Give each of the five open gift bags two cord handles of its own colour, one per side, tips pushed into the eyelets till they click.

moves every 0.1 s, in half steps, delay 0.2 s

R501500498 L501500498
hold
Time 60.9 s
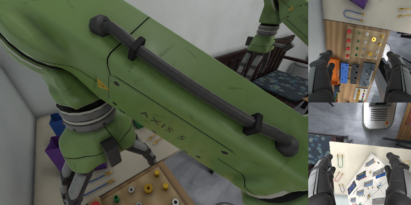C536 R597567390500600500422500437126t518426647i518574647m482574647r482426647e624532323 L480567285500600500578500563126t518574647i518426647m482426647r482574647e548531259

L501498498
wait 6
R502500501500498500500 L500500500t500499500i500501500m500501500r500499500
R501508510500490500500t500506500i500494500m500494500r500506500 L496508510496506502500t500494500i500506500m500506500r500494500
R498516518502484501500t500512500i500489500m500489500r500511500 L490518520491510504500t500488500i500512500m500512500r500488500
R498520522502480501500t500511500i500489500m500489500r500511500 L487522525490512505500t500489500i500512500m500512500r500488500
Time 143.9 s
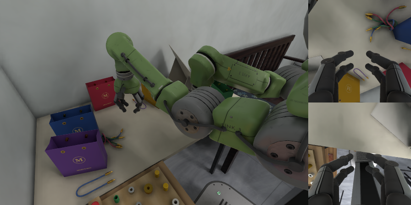C536 R534603353502600499574499567029t518478646i518523647m482523647r482477647e611561356 L473597371501600507402500518029t519523647i518477647m482477646r482523647e525555316

R469494504 L494510465493516503500
R494498501
hold
R504500500501500503500
hold
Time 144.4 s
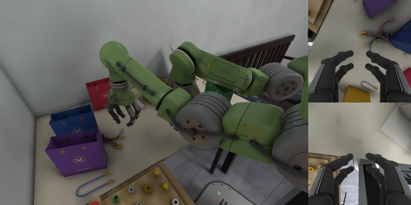C536 R523601354501600500575499566029t518478646i518523647m482523647r482477647e597558355 L470600360500600501406500535029t519523647i518477647m482477646r482523647e527555310

hold
hold
hold
R503498502 L504498500
hold
hold
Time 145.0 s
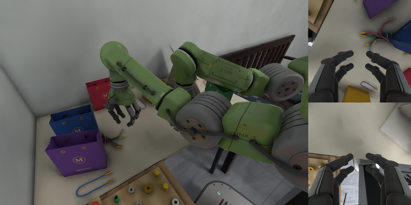C536 R523601354500600500575500566029t518478646i518523647m482523647r482477647e597558355 L470601360500600500406500535029t519523647i518477647m482477646r482523647e527555310

R503500499
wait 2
Lt500503501i500496501m500497501r500503501
Lt500517504i500483504m500484504r500516504
Lt500531504i500465504m500466504r500534504
Lt500543499i500457499m500457499r500543499
Li500465496m500465496r500535496
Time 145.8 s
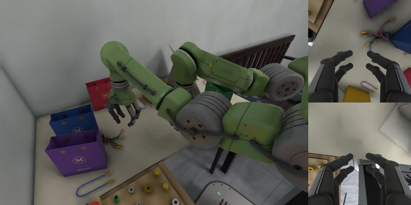C536 R523601355500600500575500566029t518478646i518523647m482523647r482477647e597558355 L470601360500600500406500535040t519528649i518472649m482472648r482528648e527555310

Lt500520495
Li500492497
hold
Lt500501500
hold
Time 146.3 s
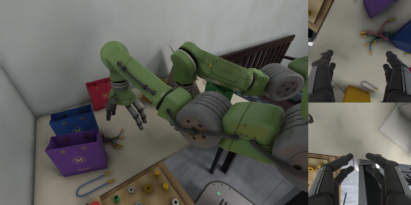C536 R523601355500600500575500566029t518478646i518523647m482523647r482477647e597558355 L470601360500600500406500535126t519573647i518427647m482427647r482573647e527555310

R503494499 L503496499e500492500
R503484499 L503484499e499482502
R503470499e499468502 L502470501e497468501
R503458499e500454500 L502456501e499456502
R503446499e500446500 L503446499e499446502
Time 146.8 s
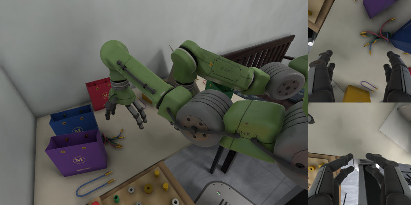C536 R523600355500600500575500566029t518478646i518523647m482523647r482477647e597557355 L470599360500600500406500535126t519574647i518426646m482427647r482574647e527553310

R503440499e497444501 L504440498e499444502
R503440499e497446501 L503440499e499446502
R503448499e497450501 L503448499e499452502
R502452501e497454501 L503452499e499454502
R503456499e499456502 L503454499e499456502
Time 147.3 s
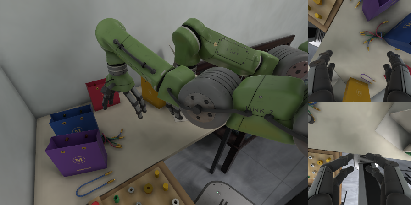C536 R523586355500600500575500566029t518478646i518523647m482523647r482477647e597543355 L470585360500600500406500535126t519574647i518426646m482427647r482574647e527540310

R503456499e500456500 L503454499e499456502
R503456499e500456500 L503454499e499456502
R503460499e499460502 L503460499e499458502
R503472499e500466500 L503470499e499464502
R503486499
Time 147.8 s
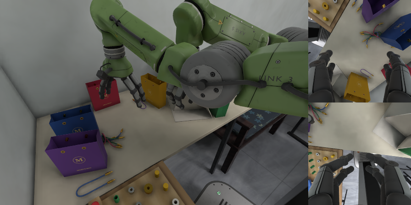C536 R523573355500600500575500566029t518478646i518523647m482523647r482477647e597531355 L470573360500600500406500535126t519574647i518426646m482427647r482574647e527528310

hold
hold
hold
hold
L503496499
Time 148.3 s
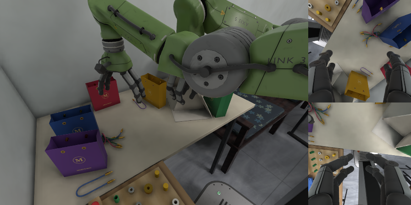C536 R523570355500600500575500566029t518477646i518523647m482523647r482477647e598527355 L470569360500600500406500535126t519574647i518426646m482427647r482574647e527523310

B504499500
B513498499
B525497498
B535495497
B543494496
B549493496
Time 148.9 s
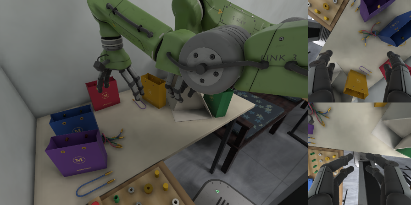C536 R521569358500600501576500565029t518478646i518523647m482523647r482477647e595527360 L468568363499600501407499535126t519574647i518426646m482427647r482574647e524523314

B552493495
B551493495
B548493496
B542494497
B534495497
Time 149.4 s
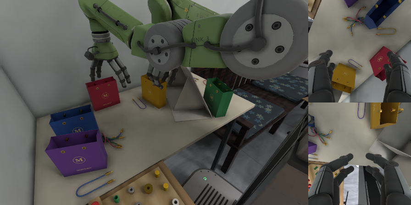C536 R505570382500600500577500564029t518478646i518523647m482523647r482477647e580527381 L453570389500600500407500537126t519574647i518426646m482427647r482574647e508523337

B524497498
B514498499
hold
hold
hold
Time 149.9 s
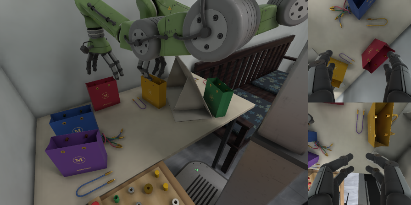C536 R496570396500600500577500564029t518478646i518523647m482523647r482477647e572526394 L444569404500600500407500538126t519574647i518426646m482427647r482574647e500523351

hold
hold
hold
hold
hold
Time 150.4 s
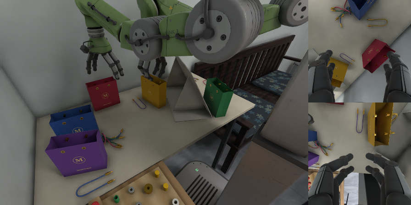C536 R497570395500600500577500563029t518477646i518523647m482523647r482477647e571526395 L444569402500600500407500538126t519574647i518426646m482427647r482574647e499523351

hold
R503506525495498497500 L491514487501520498500t500497500i500503500m500502499r500498499
R502516560491498492500 L473536478502542494500t500492500i500508500m500507499r500493499
R497528595484498488500 L454558468501564491500t500488500i500512500m500512500r500489500
R495534616482496484500 L436568462501578491500t500489500i500512500m500512500r500489500
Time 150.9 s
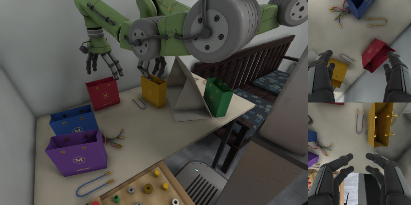C536 R497570398501600499577500564029t518477646i518523647m482523647r482477647e571526395 L443570402500600500410500543126t519574647i518427646m482427647r482573647e499523351

R496536625480494483500 L424572456501584491500t500492500i500512500m500512500r500489500
R498534619482494484500 L412566452500584493500t500494500i500512500m500512500r500489500
R501526600484496488500 L403556451499580497500t500495500i500512500m500512500r500489500
R502518572489498491500 L402552452501574503500t500494500i500512499m500512498r500489500
R504508538 L428564461503576507500t500493500i500512494m500512493r500489496
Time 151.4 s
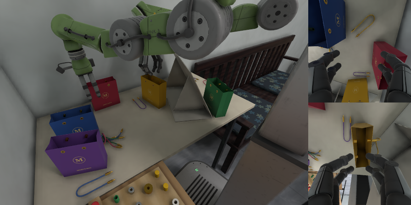C536 R496579427516597482574500567029t518477646i518523647m482523647r482477647e558521410 L425588392510599497459507591097t519558647i518445647m482445647r482556647e485522352

R504502512 L464580475506580509500t500492499i500512488m500513487r500488491
L513592494511572509500t500491499i500512486m500512487r500487486
L548594509512556510500t500491495i500511490m500511491r500488488
L547578511509534508500t500491492i500510495m500511496r500490493
L526552507504516505500t500490488i500510498m500509498r500490497
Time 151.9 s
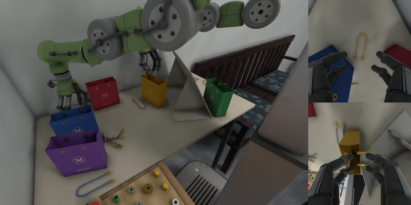C536 R496582437521595477574500568029t518477646i518523647m482523647r482477647e553519416 L410608384504600496527502596065t519547646i518466636m482466635r482536638e475524353

L510526504t500488489i500511500m500511500r500490499
Lt500490493i500505500m500505500r500494500
L503500499502500501500t500492497i500505500m500505500r500495500
Lt500493499r500495500
Lt500494500
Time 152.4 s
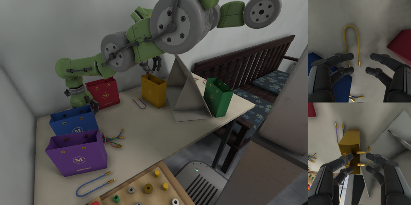C536 R496582437521595478574500568029t518477646i518523647m482523647r482477647e553519416 L417621386500600500542500591033t519529632i518480631m482481631r482521631e480530351

Lt500495500
Lt500495500i500501500
Lt500499499m500501499r500499499
R503498499 Lt500497498i500506498m500506498r500495498
Lt500499499i500502499m500502499r500498499
